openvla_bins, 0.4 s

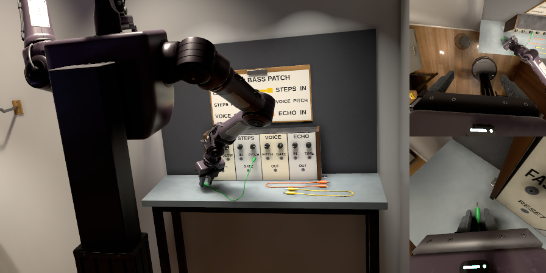R 4 187 1804, -17 72 68, 87 -21 44, 28. L -307 -314 1619, 10 96 24, 96 -3 -28, 110. Base. Camera 640, -10 -96 -24

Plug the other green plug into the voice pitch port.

128 128 128 128 128 128 1 128 128 128 128 128 128 255 128 128 128
